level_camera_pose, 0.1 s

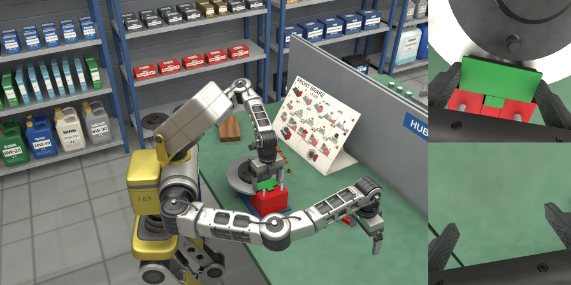R 424 997 861, 13 99 4, -31 0 95, 109. L 153 1041 1176, 0 100 -1, 92 0 39, 90. Base. Camera 1149, -3 58 81, 100 5 0
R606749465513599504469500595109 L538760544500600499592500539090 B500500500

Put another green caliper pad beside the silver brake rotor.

L538762544501600499592500538079
